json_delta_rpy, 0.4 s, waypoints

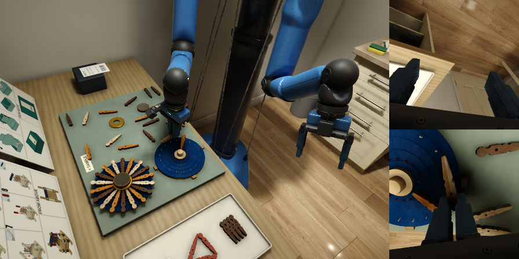R 420 22 65, 0 -1 -100, -11 -99 1, 11. L 325 461 201, 29 29 -91, -4 96 29, 94. Base. Camera 873 402 693, -59 -38 -72, -61 79 8

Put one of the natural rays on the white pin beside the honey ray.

{"right": {"position": {"x": -36.6, "y": 47.9, "z": -3.5}, "rotation": {"roll": 0.3, "pitch": 0.1, "yaw": 15.2}, "grip": 0.00}, "left": {"position": {"x": 0.1, "y": 0.0, "z": 0.0}}, "base": {"forward": -0.1, "left": -0.1, "turn_left": 0.0}}
